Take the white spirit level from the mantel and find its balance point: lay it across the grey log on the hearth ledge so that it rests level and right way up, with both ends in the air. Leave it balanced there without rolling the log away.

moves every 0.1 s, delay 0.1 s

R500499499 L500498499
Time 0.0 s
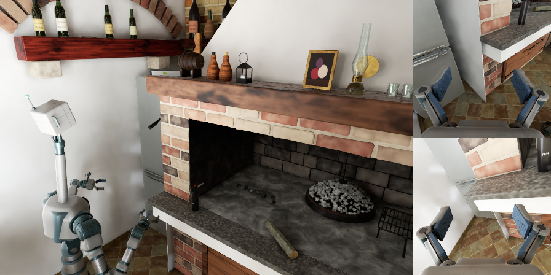C519 R409766643520507598591536479096e361818547 L300767747598514517515511402096e233812680

R500497499 L500497499
R500494498e501495500 L500493498e495494500
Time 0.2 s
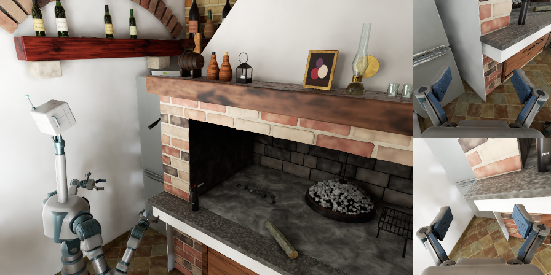C519 R409766643519507598591536479096e361818547 L300767747598514517515510402096e233812680

R500489498e500490499 L500489498e492488499
R499485498e500485499 L499484498e492483499
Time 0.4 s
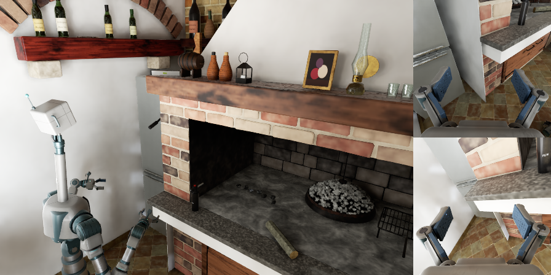C519 R409764643519507598591536479096e361816547 L300764747598514517515510402096e231810680

R499482499e500482499 L499481498e493480499
R500478499e501479499 L500478499e493477499
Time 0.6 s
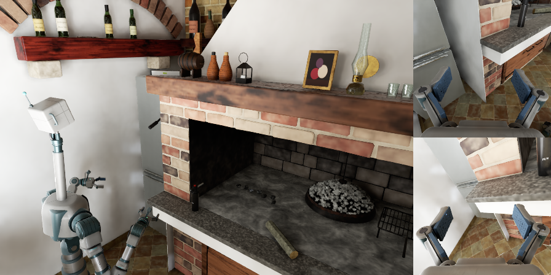C519 R409760643519507598591536479096e361812547 L300760746598513516515510402096e229805680

R500475498e502478500 L500475499e493475501
R500472498e505477502 L500471499e492474503
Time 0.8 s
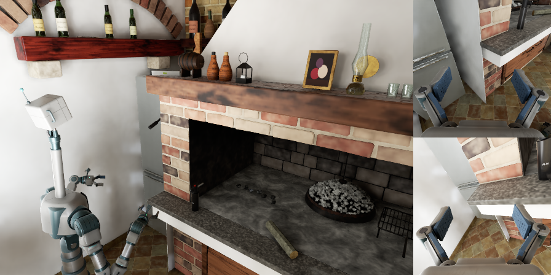C519 R409754643519507598591536479096e362807547 L300755747598513517515511402096e228800681

R500473499e504478501 L500473499e494475502
R500477499e501478500 L500477499e496477500
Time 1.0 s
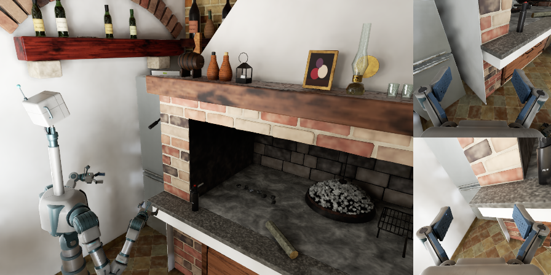C519 R409748643519507598591536479096e363802547 L300749747598514517515510402096e226794681

R500479499e499479499 L500479498e497479499
R500478498e499479499 L500477498e497478499
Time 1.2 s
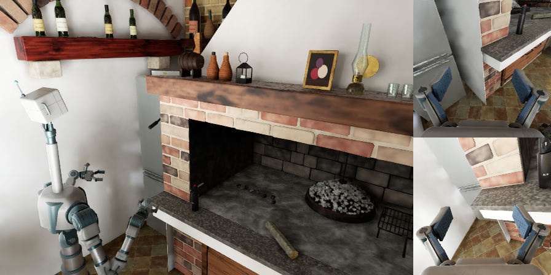C519 R409745643519507598591536479096e363799547 L300746747598514517515510402096e226792681

R500478498e499479499 L500477499e497477500
R500478499e500478499 L500477499e497477500
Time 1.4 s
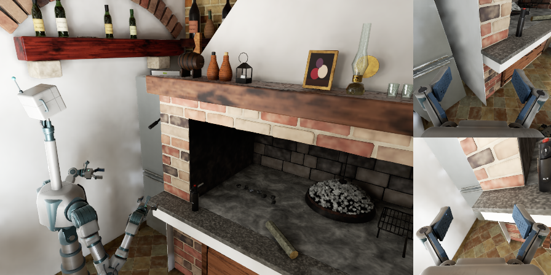C519 R409740643519507598591536479096e363795547 L300741747598514517515510402096e225787681

R500479499e499479499 L500478498e497478499
R501479498e500479499 L500478498e497478499
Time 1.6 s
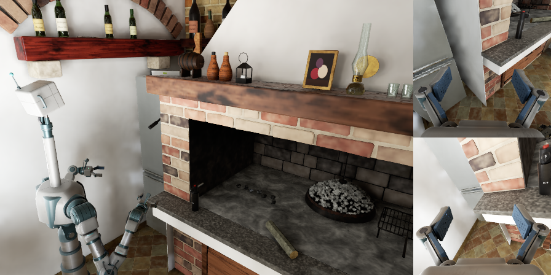C519 R409735643520507598591536479096e362787546 L300736747598514517515510402096e224779681

R500479498e499479499 L500478499e497478499
R500478499e500479500 L500477499e497478500
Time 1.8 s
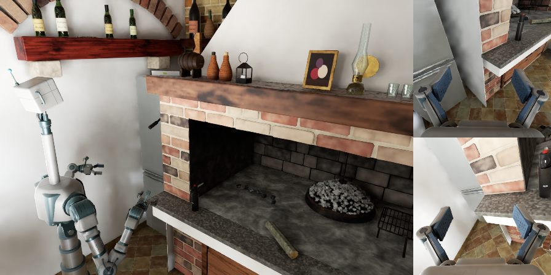C519 R409730643519507598591536479096e362783546 L300731747598513517515510402096e223774681

R500477499e501479501 L500477498e497478501
R500478499e501479500 L500478498e497478500
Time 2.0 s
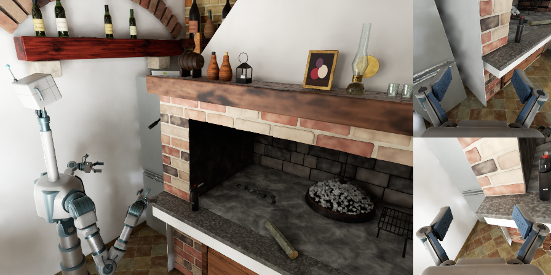C519 R409725643520507598591536479096e363778546 L300726747598514517515510402096e223769681

R500479498e500479499 L500479498e498479500
R500480498e499480499 L500479499e498479499
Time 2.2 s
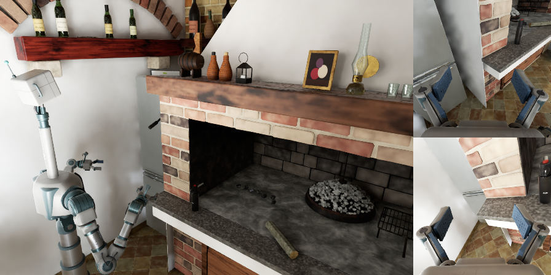C519 R409721643520507598591536479096e363773546 L300722747598514516515510402096e222764681

R500479498e500480499 L500479499e498479500
R500478499e501480500 L500478499e497479500
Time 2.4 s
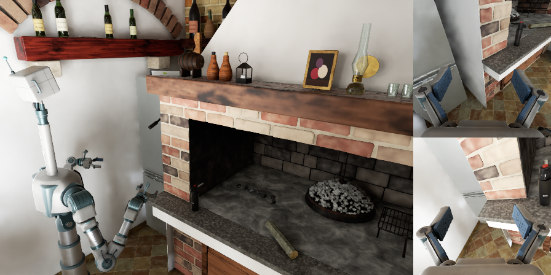C519 R409718643520507598591536479096e362771546 L300719747598514517515510402096e222762681

R500479499e500480500 L500478498e497479500
R500478498e500479500 L500478498e497478500
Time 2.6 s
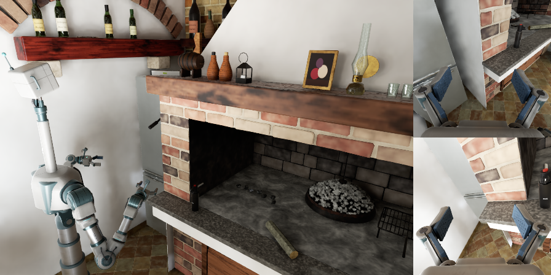C519 R409712643520507598591536479096e363764546 L300713747598514517515510402096e221755681

R500478498e500479499 L500478498e497478500
R500478498e501479499 L500477499e497477501
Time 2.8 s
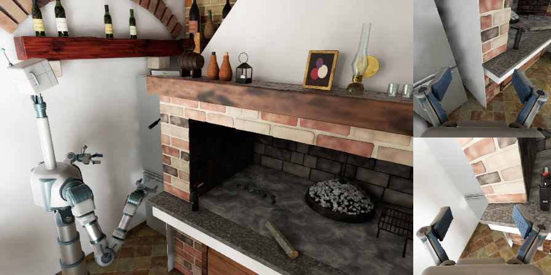C519 R409708643520507598591536479096e363760545 L300709747598514516515510402096e220750681

R500479499e500479499 L500478499e497478500
R500478499e500479500 L500478498e496477500
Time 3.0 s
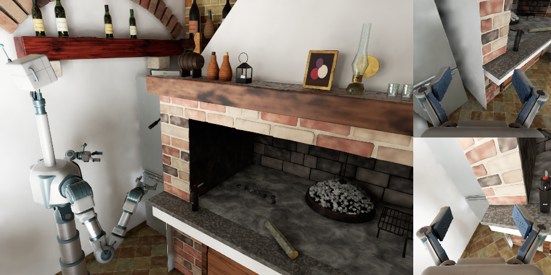C519 R409703643520507598591536479096e363755545 L300704747598514517515510402096e219745681

R500480498e499479499 L500479498e496478499
R500483498e497480497 L500482498e497479498
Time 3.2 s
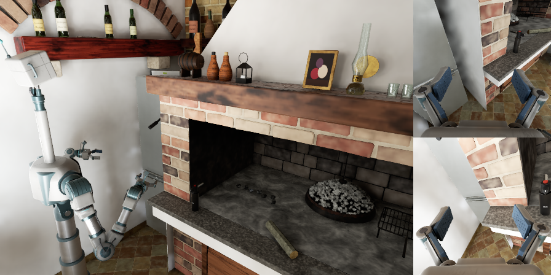C519 R409700643520507598591536479096e363753545 L300701747598514517515510402096e219742681

R500487498e497484497 L500487498e497483497
R500491498e499490498 L500491498e497489499
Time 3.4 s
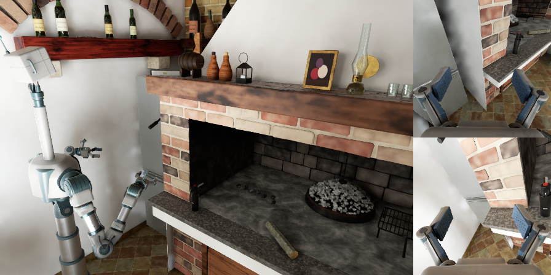C519 R409697643520507598591536479096e362748544 L300697747598514517515510402096e218738680

Le497495500
hold
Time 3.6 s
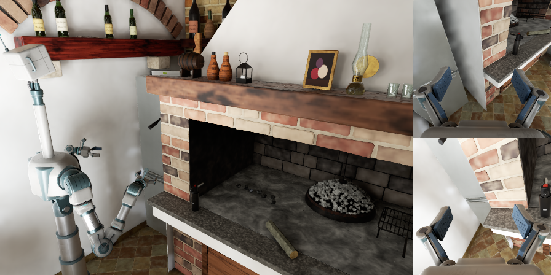C519 R409696643520507598591536479096e362745544 L300697747598514517515510402096e217735680

hold
hold
L500497498501500500500
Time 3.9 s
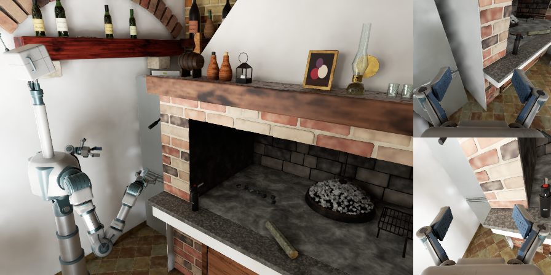C519 R409696643520507598591536479096e362746544 L300697747598514517515510402096e217735680

L501495499502500500500
L502492501505500500500
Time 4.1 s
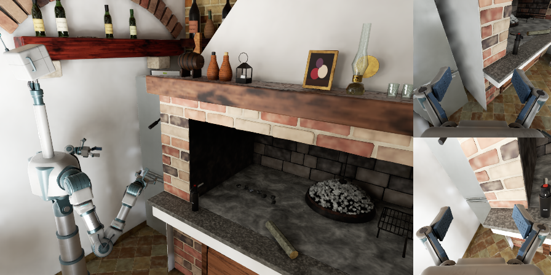C519 R409696643520507598591536479096e362746544 L300696747598513517515511402096e217735680

L504489503509500501500e499495508
L506486505512499502500e497493511
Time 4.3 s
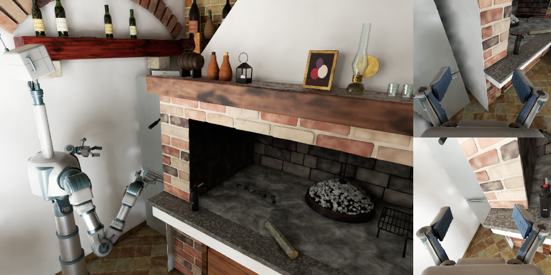C519 R409696643520507598591536479096e362745544 L301695747598513517515514402096e217735681

L507481507515499502500e498491514
L509476508519499502500e498489516
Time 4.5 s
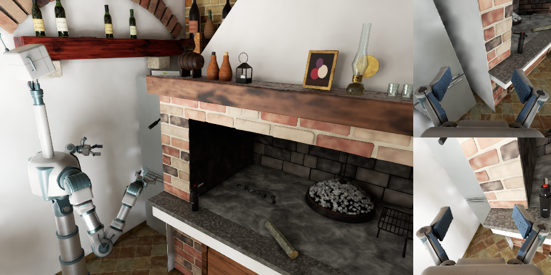C519 R409696643520507598591536479096e362746544 L302692749597512519515526405096e217732685

L510473509523499502500e498487518
L511469509526498503500e497485520
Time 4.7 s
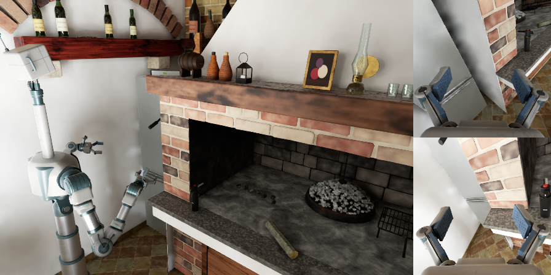C519 R409695643520507598591536479096e362745544 L305687751597510521516540410096e216729689

L511464509529497503500e497482522
L512459509533497504500e497479523
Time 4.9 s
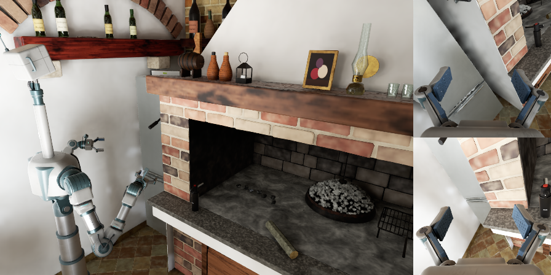C519 R409696643520507598591536479096e362746544 L307680754597507525516558420096e215725694

L512455508537496504500e496476524
L511451507540495504500e495473523
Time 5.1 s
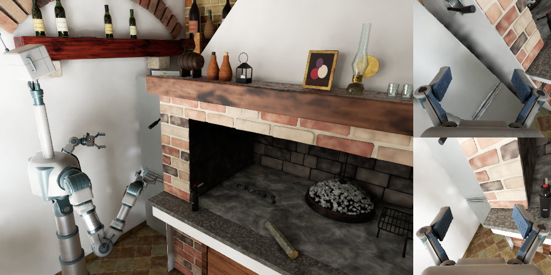C519 R409695643520507598591536479096e362746544 L310671756596502528516577439096e215719699

L510447505543494505500e494469523
L509443501546492506500e494466522
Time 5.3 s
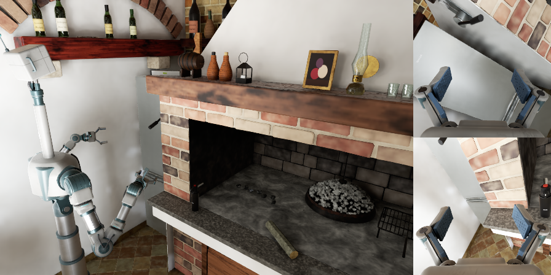C519 R409695643520507598591536479096e362746544 L313661758595495531516593467096e214712704

L507439498549491505500e493463520
L503430495553488503500e493460519
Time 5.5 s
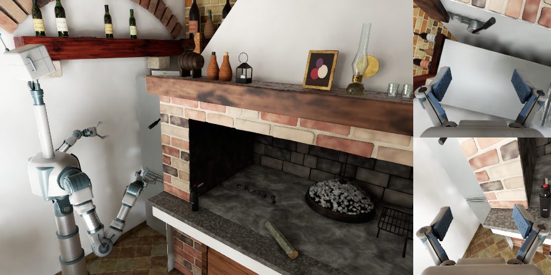C519 R409696643520507598591536479096e362745544 L315648759593487534513599502096e212704709

L495421493553485497500e495463516
L484417491546485488500e499473512
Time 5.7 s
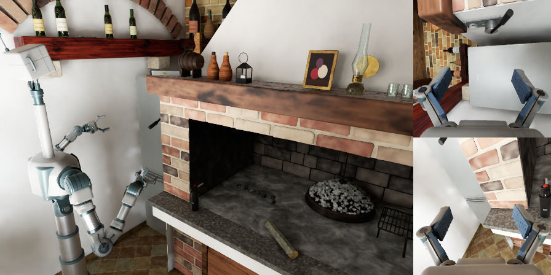C519 R409696643520507598591536479096e362746544 L315637759591477534511594533096e211700711

L473418488537488479500e506484510
L464422481532493472500
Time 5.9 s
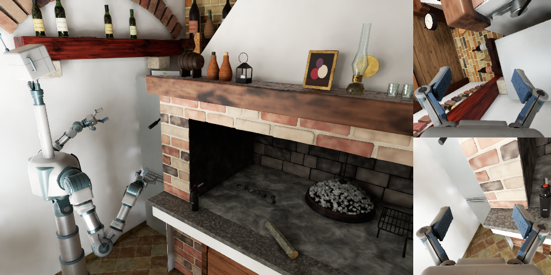C519 R409696643520507598591536479096e362746544 L311615757582452531515570570096e211691715

L457428474530496469500e515500509
L451437469531497468500e524504512
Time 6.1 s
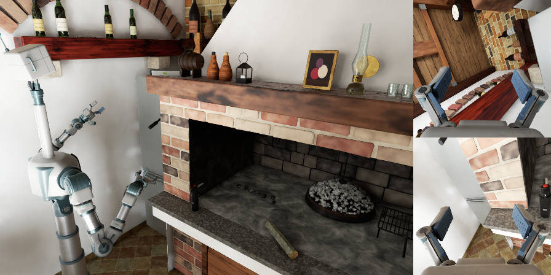C519 R409695643520507598591536479096e362746544 L305602754572435524522554581096e212690716

L448447469532497468500e533507515
L452459475530496469500e545508518
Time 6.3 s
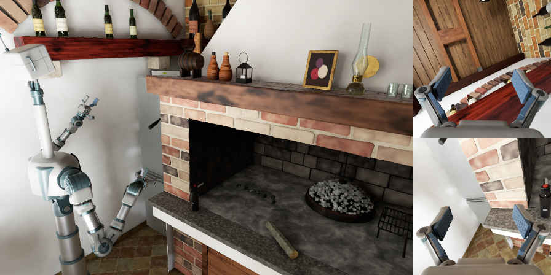C519 R409695643520507598591536479096e362745544 L295588749553416509530529591096e216691718

L463469481527495470500e556505520
L477477481525494472500e562499519
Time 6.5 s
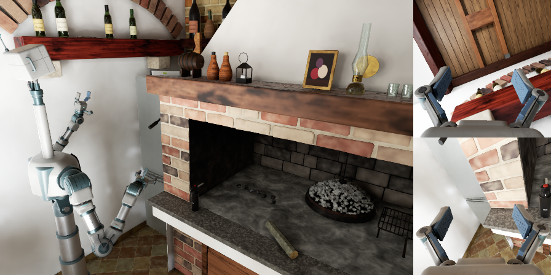C519 R409695643520507598591536479096e362746544 L282578743527405486529494596096e231692723

L491480477524493476500e562488517
L505479471524488480500e556478514
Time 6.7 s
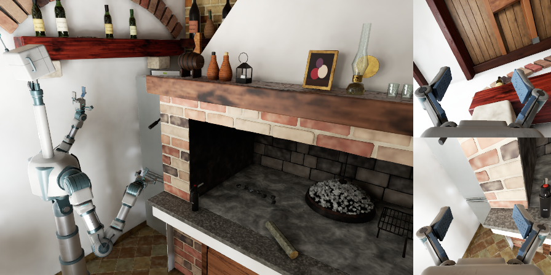C519 R409695643520507598591536479096e362745544 L277573739508405470521472594096e244690726

L517476466524481484500e546466512
L527474463524473488500e534459509
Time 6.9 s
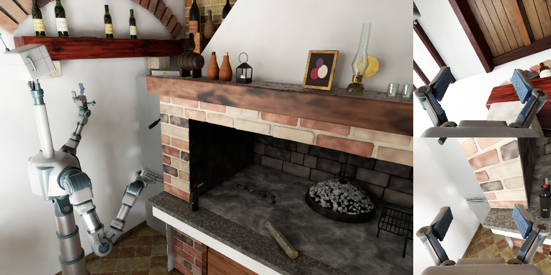C519 R409696643520507598591536479096e362746544 L280569733499411454505454588096e255683728

L533474462524468489500e525455506
L537475462525467490500e519452503
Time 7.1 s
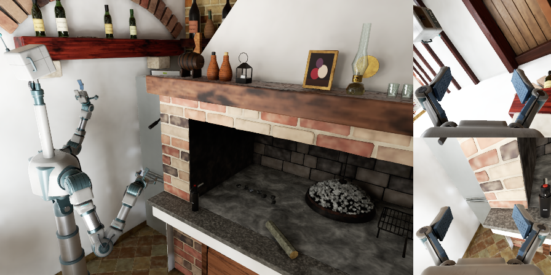C519 R409696643520507598591536479096e362746544 L284565727501419442487442581096e258678729

L538476464525468490500
L538478466526468491500
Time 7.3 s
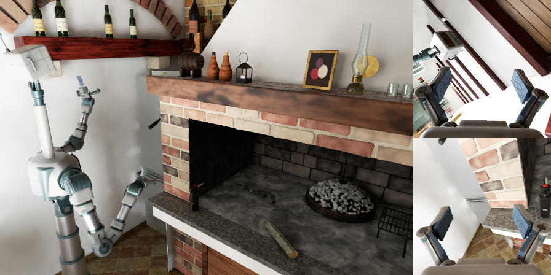C519 R409695643520507598591536479096e362746544 L294558717513434426458429556096e265662729

L538481469527469492500
L536482473528471492500
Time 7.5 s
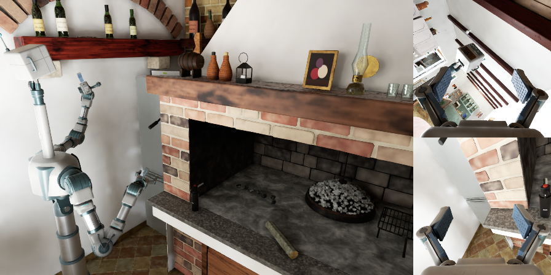C519 R409696643520507598591536479096e362746544 L303554710526448419442424530096e266651728

L533484477528472493500
L529486482527473494500
